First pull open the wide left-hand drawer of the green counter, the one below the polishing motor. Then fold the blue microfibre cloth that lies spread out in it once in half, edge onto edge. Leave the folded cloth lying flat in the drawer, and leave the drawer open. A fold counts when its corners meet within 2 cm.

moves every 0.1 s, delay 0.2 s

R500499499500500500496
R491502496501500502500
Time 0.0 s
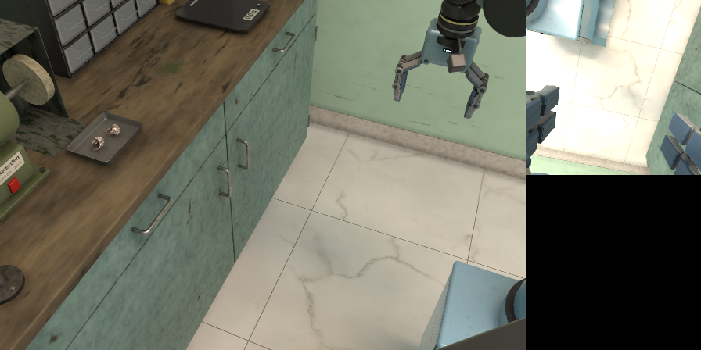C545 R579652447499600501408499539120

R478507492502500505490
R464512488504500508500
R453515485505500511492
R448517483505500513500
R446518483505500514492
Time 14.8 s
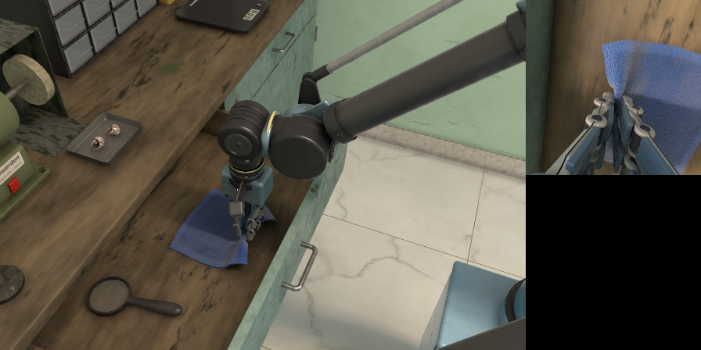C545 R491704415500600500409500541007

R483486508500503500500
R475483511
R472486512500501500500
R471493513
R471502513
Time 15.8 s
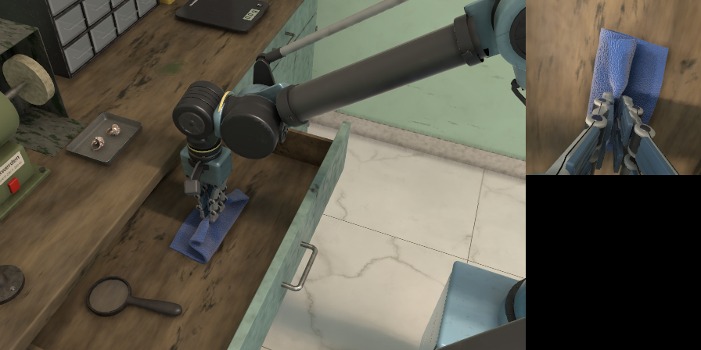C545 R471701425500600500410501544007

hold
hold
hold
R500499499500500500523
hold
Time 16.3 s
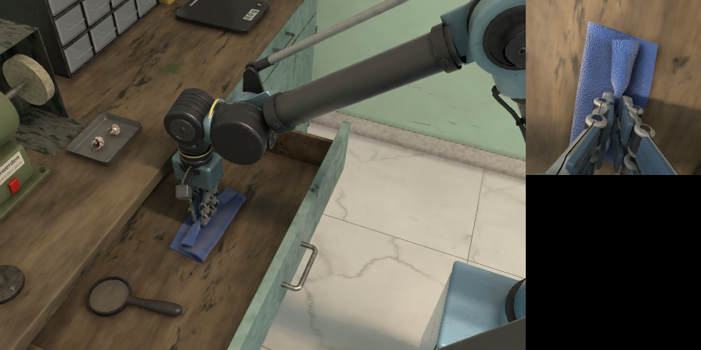C545 R467706426500600500410500544007

hold
hold
hold
hold
hold
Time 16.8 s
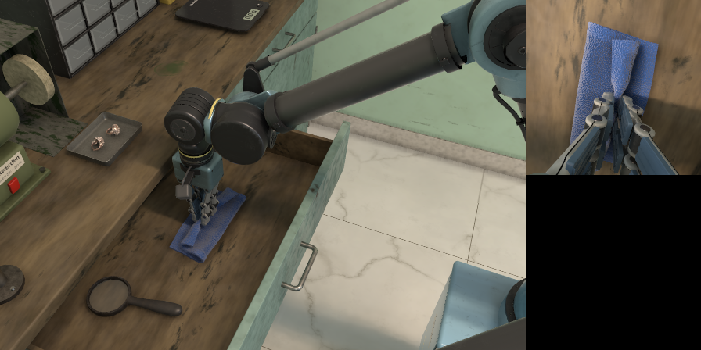C545 R467706426500600500410500544012

hold
R499493499
R499482499
R500472497500500499507
R502466495
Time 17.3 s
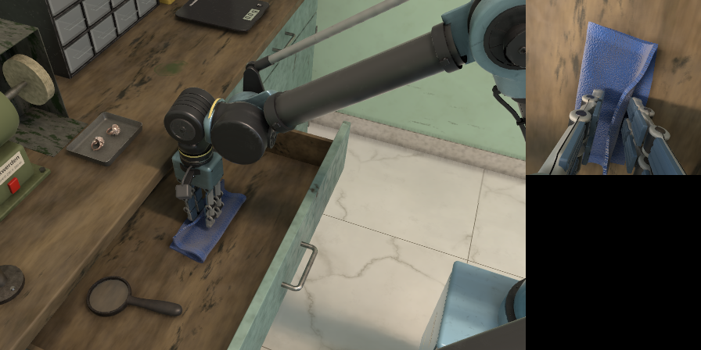C545 R467705426500600500410500544030

R503461490500500500525
R505457484
R506457480501500500524
R506459479
R506465482500500500514
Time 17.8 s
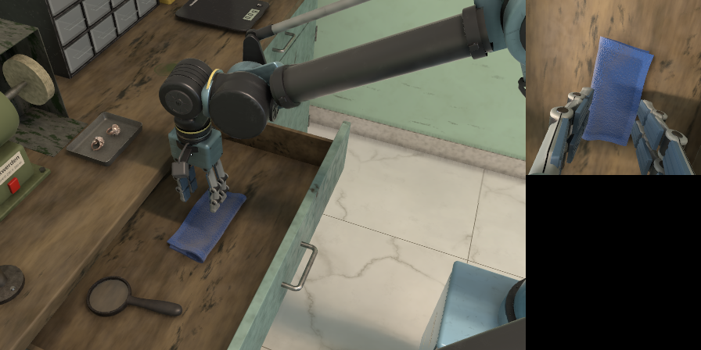C545 R468687423500600499410501544056

R504475486
R502485492
hold
hold
hold
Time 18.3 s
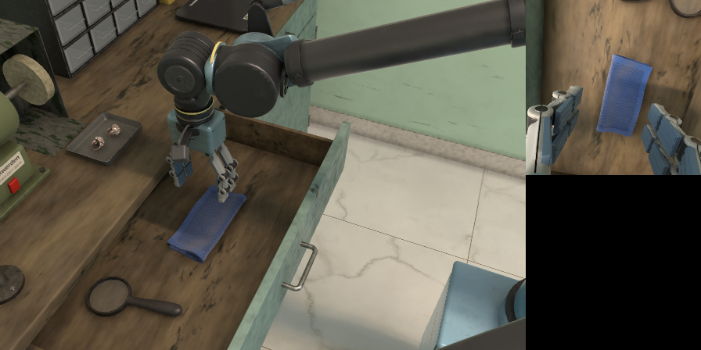C545 R471671415500600500410500544080

hold
R500499499
hold
hold
hold
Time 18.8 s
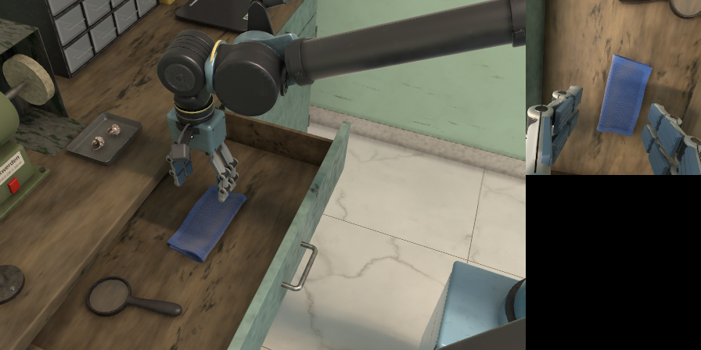C545 R471671415500600500410501544080

hold
hold
hold
hold
hold
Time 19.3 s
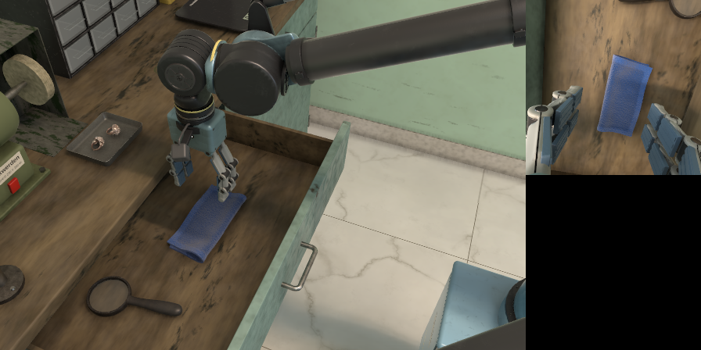C545 R471671415500600500410501544080

hold
hold
hold
hold
hold
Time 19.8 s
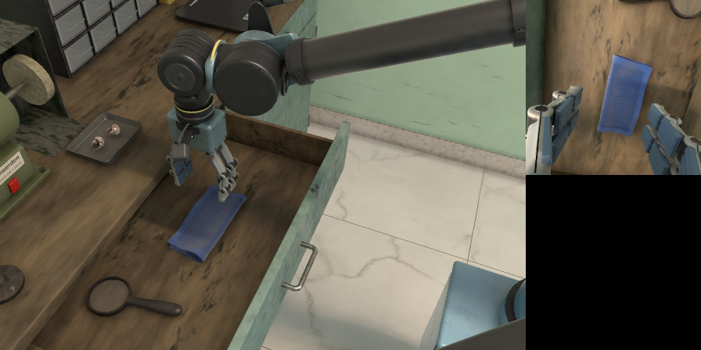C545 R471671415500600500410501544080

done
